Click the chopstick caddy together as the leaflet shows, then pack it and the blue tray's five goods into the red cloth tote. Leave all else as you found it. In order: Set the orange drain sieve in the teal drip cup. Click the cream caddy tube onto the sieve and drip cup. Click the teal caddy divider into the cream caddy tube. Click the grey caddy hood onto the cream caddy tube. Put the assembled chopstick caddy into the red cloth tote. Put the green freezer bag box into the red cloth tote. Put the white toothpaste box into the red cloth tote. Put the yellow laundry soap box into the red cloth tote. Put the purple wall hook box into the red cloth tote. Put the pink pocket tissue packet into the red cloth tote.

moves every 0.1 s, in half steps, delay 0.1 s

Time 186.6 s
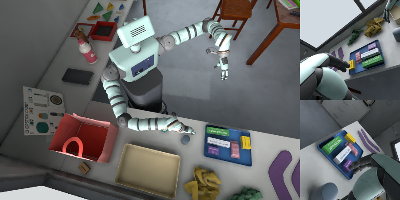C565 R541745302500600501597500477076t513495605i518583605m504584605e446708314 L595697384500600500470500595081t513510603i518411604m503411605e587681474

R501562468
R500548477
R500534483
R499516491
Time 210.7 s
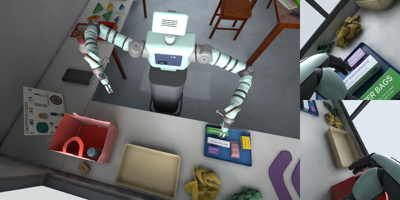C565 R419700370500600500537500407073t513496605i518582606m504582605e396661462 L607768308500600500521500598067t512501605i518421606m504421605e648712395

Le503462486
L497496501e503442480
Le500436477
L501496503e497440478
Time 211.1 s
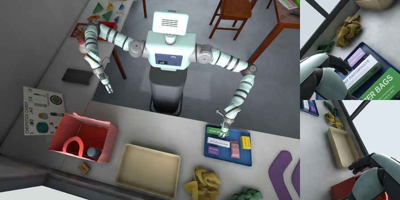C565 R419699370500600500537500407073t513496605i518582606m504582605e396660462 L607769308500600500521500598067t512501605i518421606m504421605e648705393

Le496448482
Le494458483
Le493464485
Le490468481
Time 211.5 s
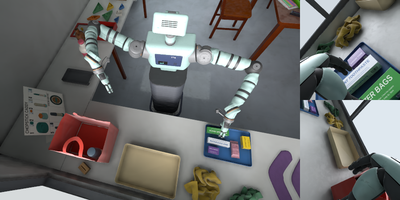C565 R419700370500600500537500407073t513496605i518582606m504582605e396661462 L607768308500600500520500598067t512501605i518421606m504421605e647693388

Le491472484
Le493476485
hold
hold
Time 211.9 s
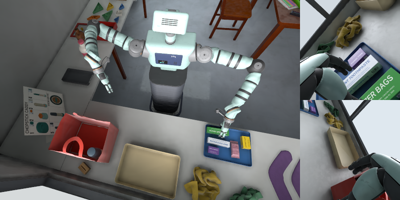C565 R419700370500600500537500407073t513496605i518582606m504582605e396660462 L607768308500600500521500598067t512501605i518421606m504421605e645686385

hold
hold
L505520508t500498500i500501500m500502500
L512546515500498500500t500496500i500504500m500505500
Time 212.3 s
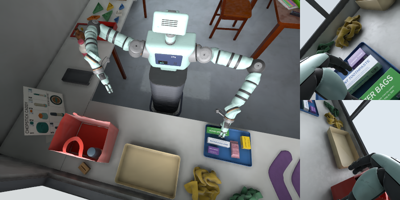C565 R419700369500600500537500407073t513496605i518582606m504582605e396660462 L607768308500600500521500598067t512501605i518421606m504421605e645686385

L512560515t500496500
L510566512498498499500t500496500i500504500m500505500
L505560508t500496500i500504500m500505500
L501544503t500496500i500504500m500505500
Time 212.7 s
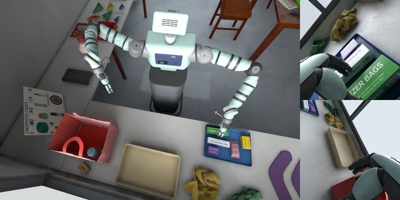C565 R419700370500600500537500407073t513496605i518582606m504582605e396660462 L610781311500600500519500598059t513497605i518425606m504425605e645693384

L499522502t500496500i500504500m500505500
Lt500496500i500504500m500505500
Lt500496500i500504500m500505500
Lt500496500i500504500m500505500
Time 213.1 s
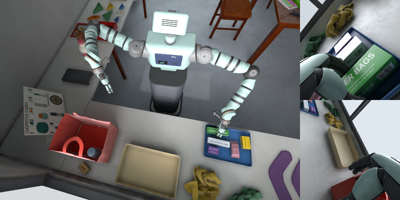C565 R419700370500600500537500407073t513496605i518582606m504582605e396660462 L610788311500600500519500598050t513493605i518430606m504431605e645698384

L501498503t500496500i500505500m500505500
Lt500496500i500505500m500505500
Lt500501500i500505500m500500499
Li500506500m500499500
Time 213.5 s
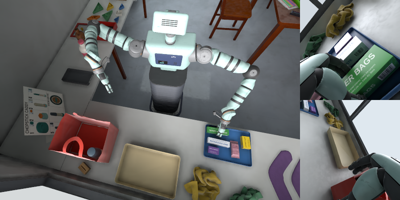C565 R419700370500600500537500407073t513496605i518582606m504582605e396660462 L610788311500600500519500598042t513490605i518435606m504436606e645698384

Lt500496499i500502499m500502499
Lt501490499i500503499m500504499
Lt501485499i500505499m500505499
Lt501488499
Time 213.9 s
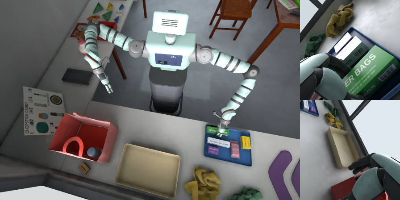C565 R419700370500600500537500407073t513496605i518582606m504582605e396660462 L610788311500600500519500598041t513490604i518437605m504436605e645698384

L499492502t500488499i500507499m500505499
L499472502i500508499
L500450500
L501436498
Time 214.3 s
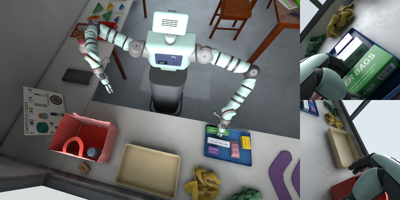C565 R419700369500600500537500407073t513496605i518582606m504582605e396660462 L610786311500600500519500598039t513488605i518437605m504436605e645696384

L501432492
L501428473502506501500
L505422453502510501500
L504416448500512500500
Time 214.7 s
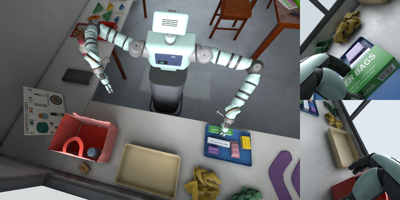C565 R419699370500600500537500407073t513496605i518582606m504582605e396660462 L610771308500600500521500598039t513488605i518437605m504437605e645687385

L503410452499516502500
L503404458499518502500
L500402464500520500500
L498402470500522500500e488482485
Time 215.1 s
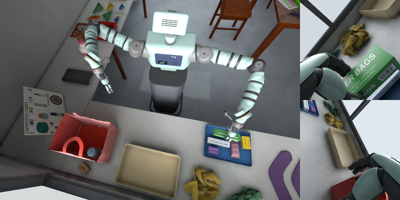C565 R419700369500600500537500407073t513496605i518582606m504582605e396660462 L611752297500600500532500595039t512489605i518437605m504437605e644682383

L496400471500526500500e487480484
L493400474500528500500
L489402477500530500500
L485414482498532499500
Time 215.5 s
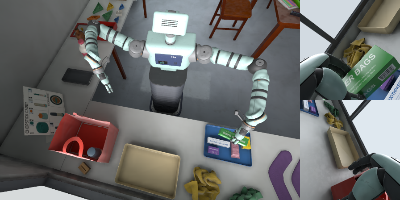C565 R419699370500600500537500407073t513496605i518582606m504582605e396660462 L610730290500600501550500587039t512489605i518437605m504437605e641678379

L479428488497532501500
L479454492499526502500
L482478496500518500500
L489490500500510500500
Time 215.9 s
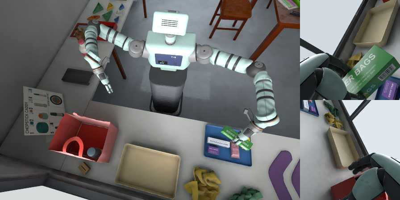C565 R419700370500600500537500407073t513496605i518582606m504582605e396660462 L606716286499600500569501573039t512489605i518437605m504437605e637677373

hold
hold
Lt502488499
hold
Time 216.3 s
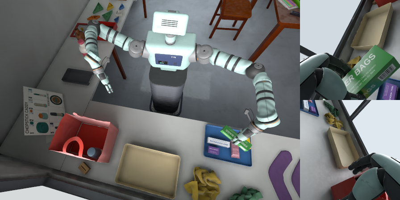C565 R419700370500600500537500407073t513496605i518582606m504582605e396660462 L605715286499600500572501569039t512489605i518437605m504437605e636677372

L499498502
L499500502
hold
hold
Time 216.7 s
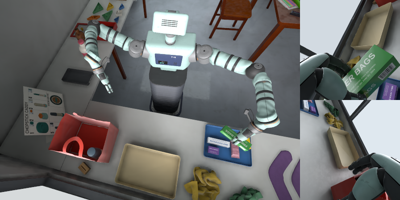C565 R419700370500600500537500407073t513496605i518582606m504582605e396660462 L605715286499600500572500570039t514489605i518437605m504437605e636678372

hold
B501500498
B502498492
L499496502t500488498 B504496485
B507495477
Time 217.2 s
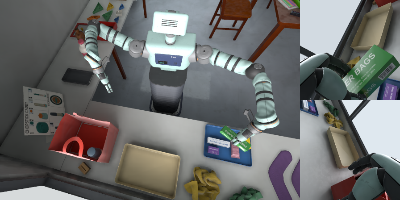C565 R418699370500600500536500407073t513496605i518582606m504582605e396660463 L603715285499600500573501569039t514489605i518437605m504437605e635678370

L495496502501500498500 B510494468
L496496501 B512492461
B514490454
B515488448
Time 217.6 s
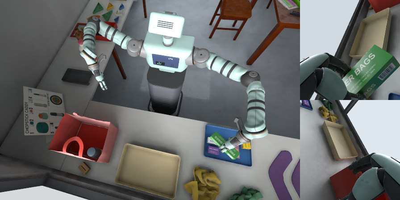C565 R408699377500600500528500404073t513496605i518582606m504582605e394661471 L584715274500600500579500562039t513488605i518437605m504437605e623678356

B517487442
L498494506 B519486437
B520484431
B521483428
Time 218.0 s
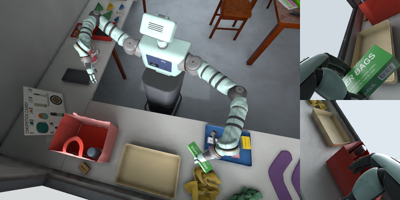C565 R390699393500600500510500400073t513496605i518582606m504582605e394660488 L545715260500600500588500547039t513488604i518437605m504437605e599678334

B522483425
B522482422
B523481420
B523482420
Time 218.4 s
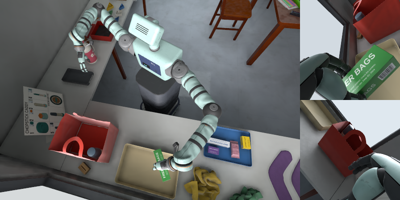C565 R372699417500600500486500401073t513496605i518582606m504582605e398660509 L492715252500600501597500525039t513488604i518437605m504437605e561678312

B523482420
B523482421
B523482423
Lt499489499i499507499 B522483425
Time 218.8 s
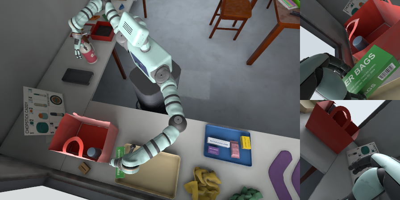C565 R359700447500600500462500407073t513496605i518582606m504582605e407660530 L435715258500600500600500500039t513488604i518437605m504437605e516677298

B520483428
B519484433
B518486438
B517488443
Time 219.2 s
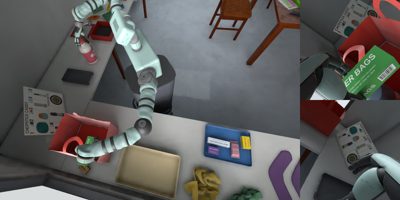C565 R354700476500600500443500418073t513496605i518582606m504582605e420660546 L385715275500600500597500478039t512489605i517437605m504437605e474677296

B515489449
B513490456
B511492464
B509494471
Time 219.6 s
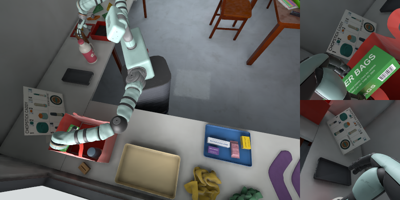C565 R355700497500600500430500428073t513496605i518582606m504582605e431660556 L353715294500600500593500462039t512489605i517437605m504437605e444677300

B506495478
B504497486
B502499494
hold
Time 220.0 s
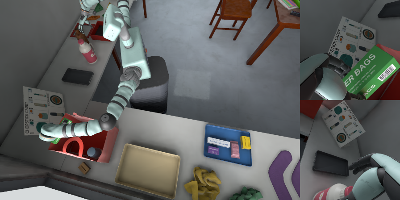C565 R356700507500600500425500434073t513496605i518582606m504582605e436660559 L340715304500600500590500456039t512489605i517437605m504437605e432677303

hold
hold
hold
hold
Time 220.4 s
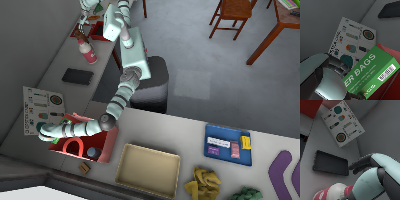C565 R356699507500600500425500434073t513496605i518582606m504582605e436660559 L340715303500600500590500456039t512489605i517437605m504437605e431678303

L501498522500508500500
L501506539500516500500t501488499
L501542537499514502500
L499578525499510502500
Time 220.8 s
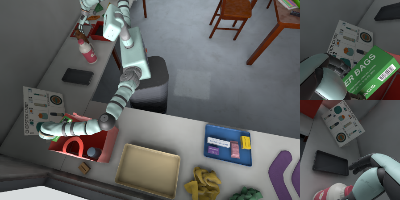C565 R356700507500600500425500434073t513496605i518582606m504582605e436660559 L340716308500600500587500450039t512489605i517437605m503437605e430678304

L500596513500506500500
L501604504
L502606501
L501604503e486544503
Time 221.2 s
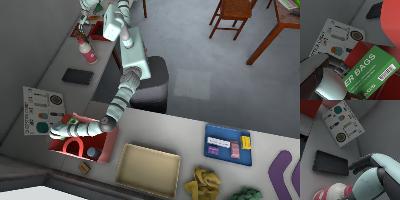C565 R356700507500600500425500434073t513496605i518582606m504582605e436660559 L339737311500600500584500446039t512489605i517437605m503437605e430686303

L502602501e487544506
L502602501e484552509
L502604501e481560512
L502602501e479562516
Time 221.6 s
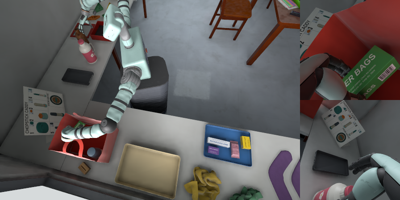C565 R356700507500600500425500434073t513496605i518582606m504582605e436660559 L339761311500600500584500446039t512489605i517437605m503437605e427697304

L502594501e482560519
L501582503e484556522
L501560503e484542520
L502536501
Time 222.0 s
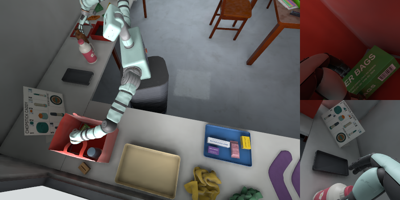C565 R356699507500600500425500434073t513496605i518582606m504582605e436660559 L339783312500600500584500446039t512489605i517437605m503437605e423710308

L502514501
hold
L502496501
hold
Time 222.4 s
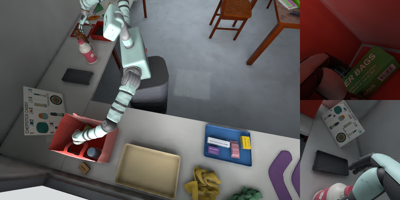C565 R356700507500600500425500434073t513496605i518582606m504582605e436660559 L339789312500600500584500446039t512489605i517437605m503437605e422714310

hold
hold
hold
L500496500
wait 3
Lt501494500i500503500m500502500
L502498501t501500500i500501500m500501500
Lt500501500i500499500m500499500
Lt500501500i500498500m500498500
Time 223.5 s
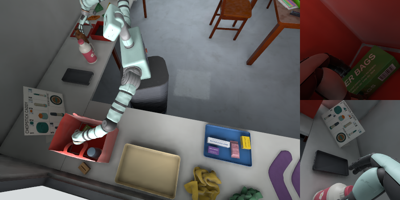C565 R356700507500600500425500434073t513496605i518582606m504582605e436660559 L338789312500600500584500446041t513490605i517437606m503436605e421714310

Lt500502500i500497500m500497500
L502494501t500502500i500497500m500497500
L504474501t500508500i500491500m500491500
L504448501t500508500i500489500m500489500
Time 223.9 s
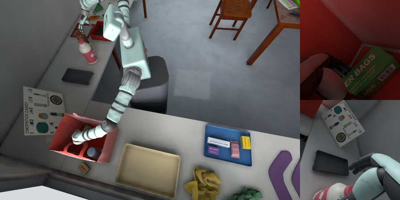C565 R356700507500600500425500434073t513496605i518582606m504582605e436660559 L338788312500600500584500446046t512492605i517433606m503433605e421714310

L502424501t500506500
L502406501
L502400501
L502400501e513444488
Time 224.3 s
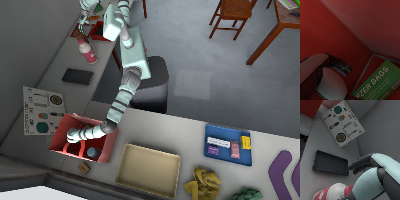C565 R356700507500600500425500434073t513496605i518582606m504582605e436660559 L339771312500600499584500446063t512499605i517423606m503423605e425704306

L502400501e510446491
L502400501e508450495
L502400501t500499500
L502400501
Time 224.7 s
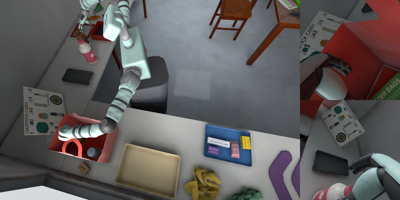C565 R356699507500600500425500434073t513496605i518582606m504582605e436660559 L339749312500600499584500446064t512499605i517423606m503423605e428692303

L503402499
L506402496500498500500
L514406486500490500500
L521416478500484500500
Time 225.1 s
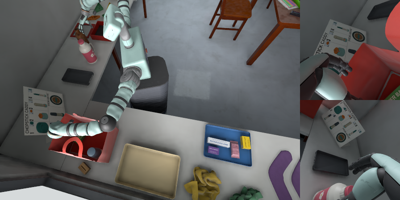C565 R356700507500600500425500434073t513496605i518582606m504582605e436660559 L339727311500600500585500448063t512498605i517423606m503423605e430683303

L521444478502482501500
L518474481502484501500
L510492489500490500500
hold
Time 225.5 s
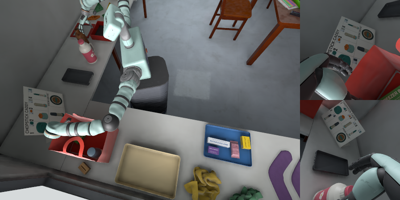C565 R356699507500600500425500434073t513496605i518582606m504582605e436660559 L343718306499600500591501459063t512498605i517423606m503423605e436678302

hold
hold
hold
B499501504
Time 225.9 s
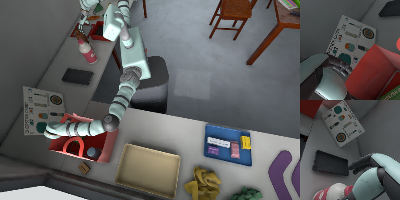C565 R356700507500600500425500434073t513496605i518582606m504582605e436660559 L343718306500600500591500459063t512498605i517423606m503423605e436677302

B496502512
B493503521
B490505529
B487506537
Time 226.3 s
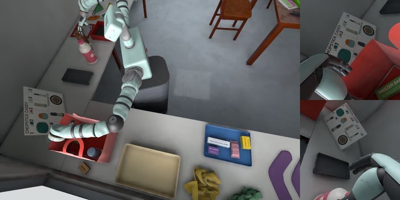C565 R355700501500600500428500430073t513496605i518582606m504582605e434660558 L351718300500600500593500464063t512498605i517423606m503423605e443677300

B485507544
B482508552
B480509558
B478510563
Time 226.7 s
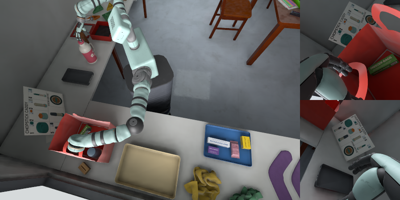C565 R354700483500600500439500420073t513496605i518582606m504582605e424660551 L380718283500600500597500478063t512498605i517423606m503423605e468677297

B477511568
B475511573
B474511576
B473512578
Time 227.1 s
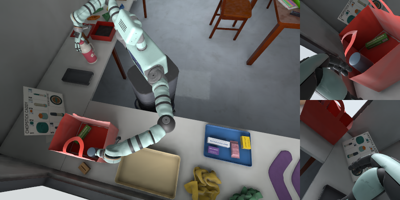C565 R358700456500600500458500409073t513496605i518582606m504582605e412660538 L427718266500600500600500499063t512498605i517423606m503423605e508677299

B473512579
B473512579
B473512579
B473512578
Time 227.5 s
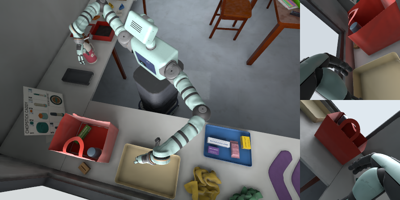C565 R369699427500600500481500402073t513496605i518582606m504582605e401660520 L482718260500600500597500524063t512498605i517423606m503423605e553677312

B474511576
B475511572
B476510568
L499496504 B478510563
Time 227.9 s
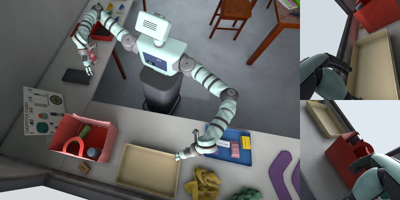C565 R386699403500600500505500400073t513496605i518582606m504582605e395660500 L535718267500600500589500546063t512498605i517423606m503423605e592677334

B481509557
B483508550
B485507544
B487506537
